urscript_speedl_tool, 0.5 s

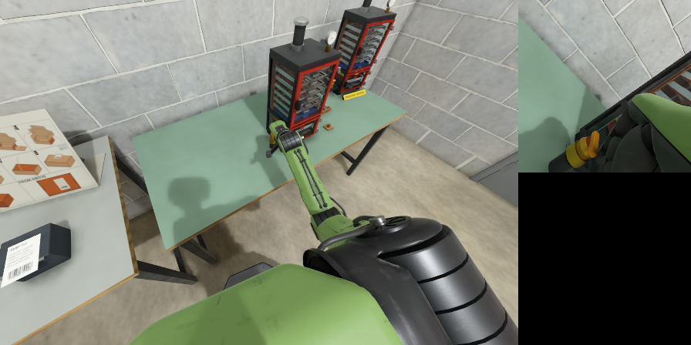R 83 560 587, 15 89 44, -36 -37 86, 0, tips 21 44 81, 17 50 125, 6 44 74, -10 40 66. Base. Head -22 55. Camera 1389, 0 82 57, 100 0 0

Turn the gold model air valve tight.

speedl(in_tool([0.049, 0.032, -0.002, -0.01, 0.03, -0.07]), a=5)
rq_move(255)
set_thumb([0.000, 0.000, 0.000])
set_index([0.000, -0.003, 0.000])
set_middle([0.000, 0.000, 0.000])
set_ring([0.000, 0.000, 0.000])
set_base([0.000, 0.000, 0.000])
set_head([0.00, 0.00])
